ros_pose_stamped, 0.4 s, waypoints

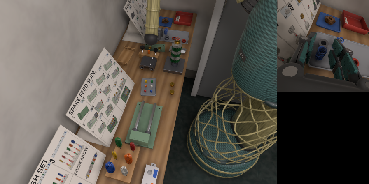R 477 -558 58, -32 -81 -49, -93 36 0, 41. Base. Camera 694 617 1021, -2 -58 -82, -99 11 -5
pose: {position: {x: 0.4766, y: -0.5583, z: 0.0584}, orientation: {x: 0.487, y: -0.711, z: 0.285, w: 0.420}}
gripper: {position: 0.0414}
base: {forward: 0.0000, left: 0.0000, turn_left: 0.000}

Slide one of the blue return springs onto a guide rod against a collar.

pose: {position: {x: 0.4764, y: -0.5580, z: 0.0583}, orientation: {x: 0.488, y: -0.711, z: 0.285, w: 0.419}}
gripper: {position: 0.0019}
